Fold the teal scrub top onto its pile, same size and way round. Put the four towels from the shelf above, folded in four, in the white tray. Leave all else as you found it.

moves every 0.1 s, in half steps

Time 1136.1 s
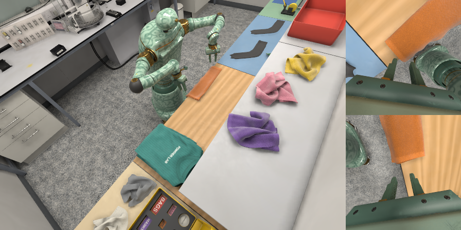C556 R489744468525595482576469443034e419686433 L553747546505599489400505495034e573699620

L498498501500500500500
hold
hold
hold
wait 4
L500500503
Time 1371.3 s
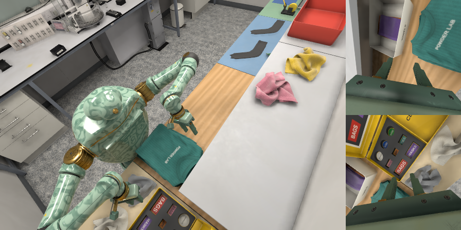C556 R431709275520597486403517484036e363673243 L497695352538588472429547553056e503650435

R497452502e496466508 L497452502499500498500e491464504
R498454501e498466507 L498454501e491464504
R500462500e498466507 L500462500e492468503
R500468500e496470508 L500468500e495472504
R498464501e496466508 L498462501e495468504
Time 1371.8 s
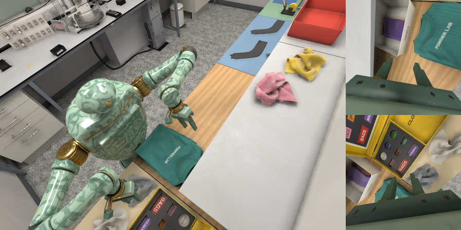C556 R431699275520597485403518484036e362664245 L497685353538588472430548553056e500641436

R498458501e494460509 L498458501e492462503
R498458501e496460508 L498458501e492460503
R500458500e496460508 L500460500e492460503
R500458500e496458508 L500458500e492460503
R500460500e496460508 L498460501e494464502
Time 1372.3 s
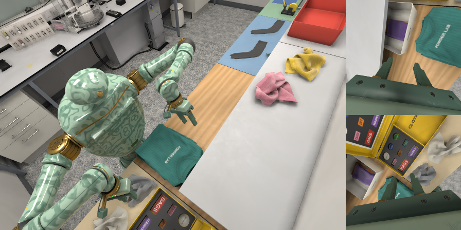C556 R431688275520597485403518484036e361653247 L497674353538588471430548553056e498631437

R500458500e496460508 L500458500e494462502
R500456500e496458508 L500456500e494460502
R500456500e496456508 L500456500e494460502
R500460500e498460507 L500460500e494462502
R500468500e498466504 L500468500501500502500e498470501
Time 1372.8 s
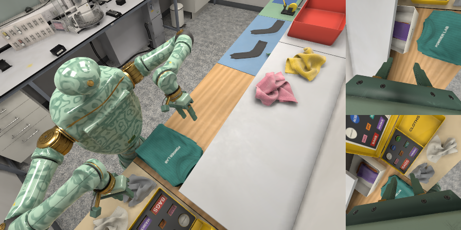C556 R431677275520597485403518484036e360642248 L497662353538588471430548553056e497621437

R500480500501500502500e498476504 L502480499e500478500
hold
R500500500
hold
hold
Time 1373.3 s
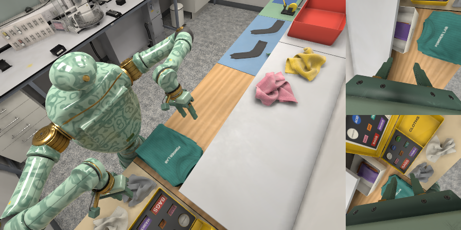C556 R431674275519597486403517484036e360639249 L497659352537588472429547553056e497618437

hold
hold
B500503500
B500508500
B500514500
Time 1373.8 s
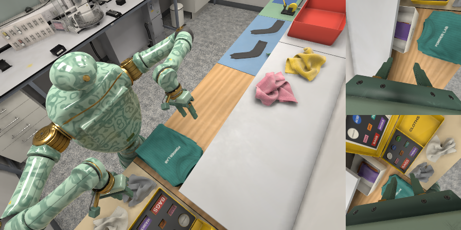C556 R432674276520597486403517484036e361639250 L498659353538588472430547553056e498618438

B500519500
B500524500
B500529499
B500534499
B500538499
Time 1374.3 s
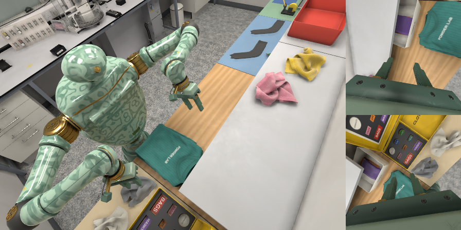C556 R439674285519597486403517484036e368639261 L505659362538588472430547553056e506618449

B500542500
B500546500
B500550499
B500553499
B499555499
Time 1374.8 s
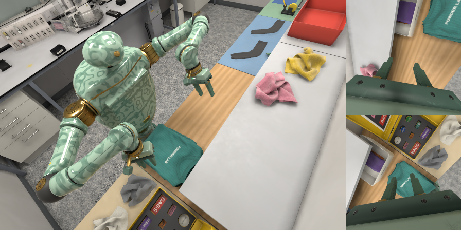C556 R453674305519597486403517484036e383639281 L519659381537588472430547554056e521618468

B499557499
B500559499
B500561499
B500562499
B500562499
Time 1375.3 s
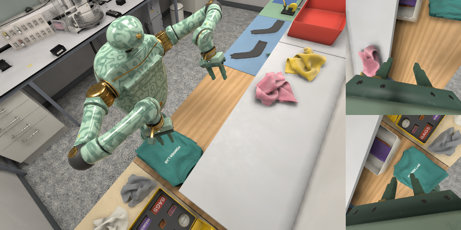C556 R471674330519597486403517485036e401639307 L537659406537588472430547554056e539618493

B500562499
B500562499
B500561499
B499559500
B499557500
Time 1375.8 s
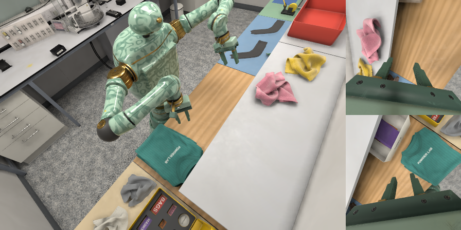C556 R492674358519597485403517485036e420639333 L559659435537588472430547554056e559618519

B500555499
B500553499
B500550499
B500546499
B500542499
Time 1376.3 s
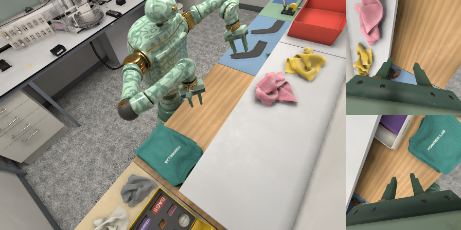C556 R508674380519597485403517485036e436639355 L575659456537588471430547554056e576618541

B500539500
B500534500
B500529500
B500524500
B500520499
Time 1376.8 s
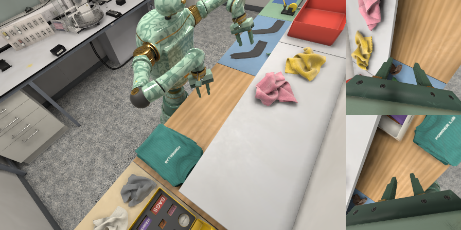C556 R518674394519597485403517485036e446639369 L586659470537588471430547554056e586618554

B500514499
B500509500
hold
hold
hold
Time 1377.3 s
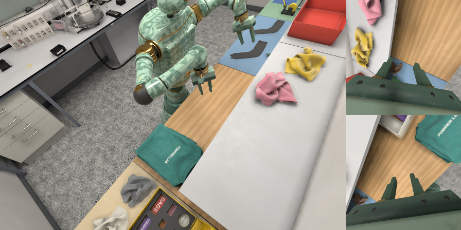C556 R521674397519597485403517485036e449639372 L588659473537588471430547554056e589618558

R504492499497496500504 L502494496496484505492
R512484499497494500500 L506490495494470509500
R516480498496492498500 L508490494493464510500
R513482498496492498500 L508490494492464513500
R513480498496492498500 L507488492492462513500
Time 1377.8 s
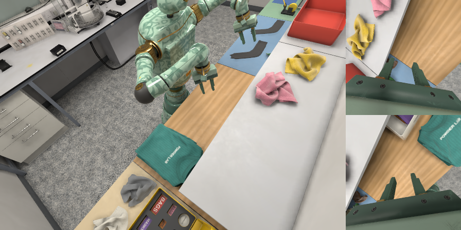C556 R523670396521596484404517480040e451637372 L589657472536590476416543533048e587614555

R513480498496490498500 L507488492494462512500
R513482498494490499500 L508488494493464510500
R515482496494492499500 L508488494491464512500
R514480499496492498500 L507490492491464512500
R514480499496492498500 L507490492494464512500
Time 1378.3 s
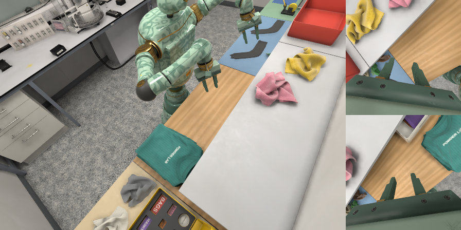C556 R527666396523596482405517472040e454634373 L591655470533592481406534503048e585609551

R513482498496492498500 L507488492494464512500
R512482496496492498500 L507488492493462510500
R513482498496492498500 L507488492491462512500
R514480499494492499500 L505490494491464512500
R514480499494490499500 L505490494492464513500
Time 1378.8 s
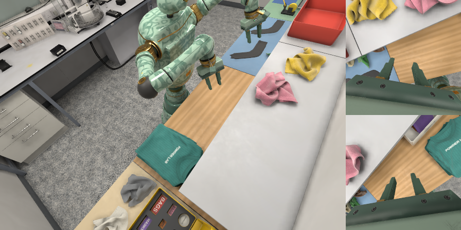C556 R531661395526595480408517464040e456630374 L593652467528595486409522466048e583605547

R515480496496492498500 L507488492494464512500
R515482496496492498500 L506488491493464510500
R513482498497492500500 L506490491493464510500
R513482498497492500500 L507490492491464512500
R513480498496492498500 L507488492492464513500
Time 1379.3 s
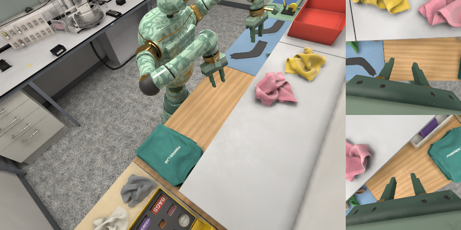C556 R535656394528594479411516457040e459627375 L595649465522597488421510439048e581602544

R513480498496492498500 L506488491494462512500
R512482499496492498500 L504490492493466510500
R507490500497494500500 L502494496495478506500
hold
L500498500
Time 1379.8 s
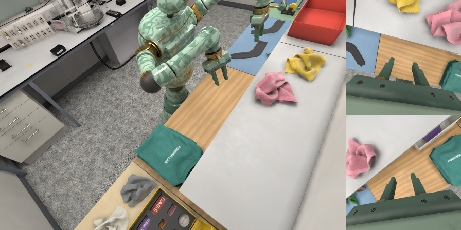C556 R538653394530593478414516451040e460626376 L596647463516598488440500420048e579600542

hold
R502500499499500498500 L500500500499504498496
R517506502490494493500 L505502496499516496500
R533512508482486489500 L510506490497530492500
R543516508478484487500 L513508488496536491500
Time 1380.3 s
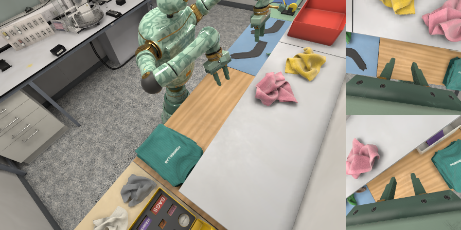C556 R541654394535590473417516446040e462626376 L598648462518597485432501427044e581602542

R545516507478484487500 L513508488494536492500
R543516508478484484500 L512506486494536492500
R542516509478484484500 L510506487496536491500
R542518506476486485500 L512508486494538489500
R542518503476486485500 L516508485493538490500
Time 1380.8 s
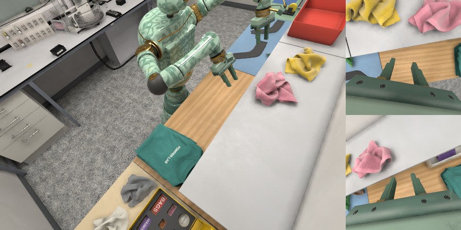C556 R553659395550577461428513432040e467630377 L601650458519595474411505454044e585609544

R546524498478486487500 L527510482492536493500
R547526493478488487500e518512501 L534512479492536493500
R546530488478490487500e519504506 L536512475490536493500
R546530488476490488500e520502507 L536512478490536493500e514534499
R547530490476490488500e521494512 L536512478490536493500
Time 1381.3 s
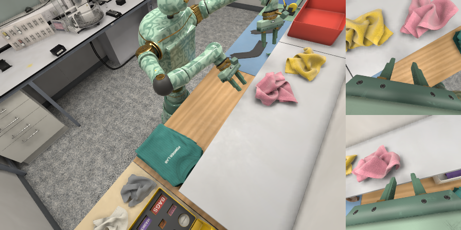C556 R566666393562562452437504423040e472633378 L610653453514591461402509485044e590619544

R542528493479492488500e523466518 L533512481490534493500
R525518494487496492500e516466515 L520510487494520495500
R509504496495498496500e505484506
Re496498498 L497496500499502498500
hold
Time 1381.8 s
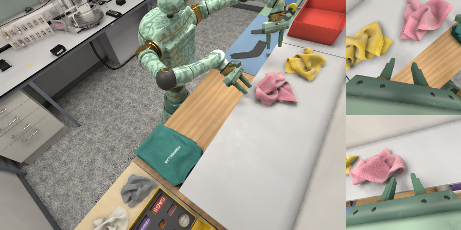C556 R572670392568553449440500420040e475628381 L615654450511588454401512500044e591623543

hold
hold
hold
hold
R498498501
hold
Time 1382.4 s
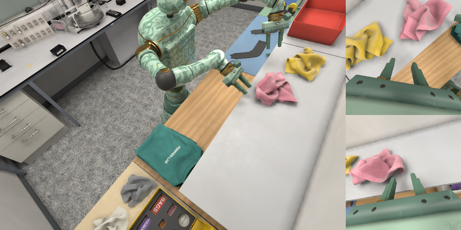C556 R572670392568553449440500420040e475628381 L614654450511588454401512501044e591623543

R501500502
hold
hold
R508512494506506491494e508476511
R519524488510510483500e521456524
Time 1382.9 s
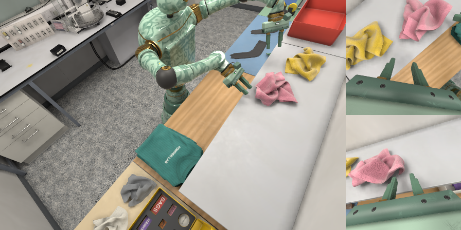C556 R573672391569552449438504422034e476626381 L614654450511588454401512501044e591623543

R525528484510512480500e527448532
R526526481510512483500e532454536
R526520478507508490500e526476525
R529510476e518500511
R531508474e515514504
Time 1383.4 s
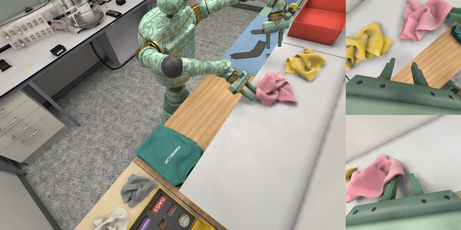C556 R581677386570547447434515426034e483618388 L614654450511588454401512501044e591623543

R530506477e515516504
R519502486
R506500495
hold
hold
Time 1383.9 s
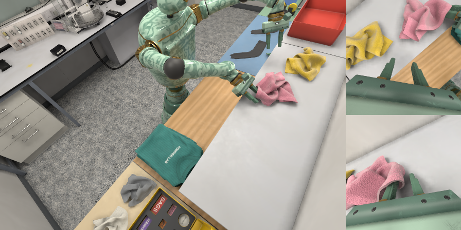C556 R585678383570547447434515426034e485621389 L614654450511588454401512500044e591623543

R498498501499500498466
R500496503
R498496501500500500500
hold
R500498500
hold
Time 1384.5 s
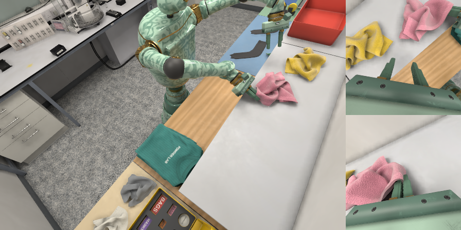C556 R584678383570547447434515426003e485621389 L614654450511588454401512501044e591623543

hold
hold
R495476504498494514500 L482504516497498502504
R490452507498486527500 L464510529494496502500
R490438513498484534500 L457512539491496502500
R488440514498484534500 L457512539492496503500
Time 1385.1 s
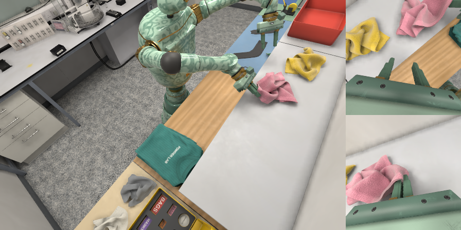C556 R583670384566557451438504421003e483613391 L609656455511587451401512498048e592625551

R490446513497482532500 L461514531491496504500
R490454510496480531500 L465518523491498504500
R491462512494476529500 L471524514492500503500
R491468514493474528500e498474517 L476526508492502503500
R491472514492474526500 L479528506491502502500
